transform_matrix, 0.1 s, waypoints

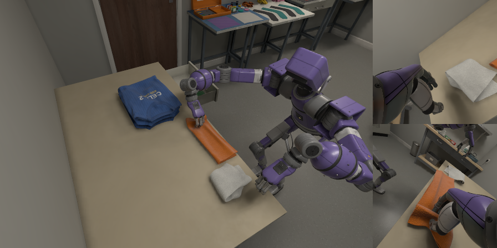R 606 -238 820, 0 -5 -100, 0 100 -5, 18, tips 16 35 121, 21 67 124, 4 70 123, -12 70 122. L 604 267 933, 0 0 -100, -100 0 0, 42, tips 15 -18 124, 21 -75 126, 4 -76 125, -13 -76 122. Base. Camera 1080 469 1697, -34 -60 -73, -88 48 2
right matrix: -1.000 -0.001 0.000 0.606 -0.001 0.999 -0.054 -0.238 0.000 -0.054 -0.999 0.820; gripper: 0.018; thumb: 0.016 0.035 0.121; index: 0.021 0.067 0.124; middle: 0.004 0.070 0.123; ring: -0.012 0.070 0.122
left matrix: 0.001 -1.000 -0.003 0.604 -1.000 -0.001 0.004 0.267 -0.004 0.003 -1.000 0.933; gripper: 0.042; thumb: 0.015 -0.018 0.124; index: 0.021 -0.075 0.126; middle: 0.004 -0.076 0.125; ring: -0.013 -0.076 0.122
base: 0.000 0.000 0.000

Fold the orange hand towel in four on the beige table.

right matrix: -1.000 -0.009 -0.005 0.606 -0.009 0.999 -0.047 -0.243 0.006 -0.047 -0.999 0.816; gripper: 0.036; thumb: 0.015 0.021 0.124; index: 0.021 0.072 0.125; middle: 0.004 0.072 0.125; ring: -0.012 0.072 0.122
left matrix: 0.001 -1.000 -0.003 0.604 -1.000 -0.001 0.004 0.266 -0.004 0.003 -1.000 0.933; gripper: 0.041; ring: -0.013 -0.077 0.122
base: 0.000 0.001 0.000
